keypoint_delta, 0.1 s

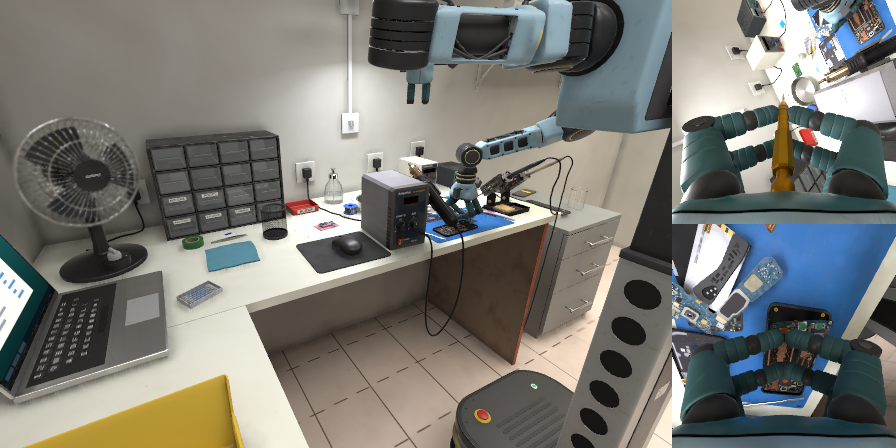R 412 442 1069, 0 100 0, 62 0 -78, 0, tips 19 -8 108, 19 9 109, -19 6 107, -19 -5 107. L 222 44 1000, 13 72 68, -13 69 -71, 4, tips 19 10 109, 19 -11 109, -19 -5 108, -19 6 107. Base. Camera 1214, -1 39 92, 100 2 0

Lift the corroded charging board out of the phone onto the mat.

R500500500503500497497500504t500506496i500491493m500494495r500506495 L500500500501497503500503497t500494496i500508495m500506496r500494496 B500500500
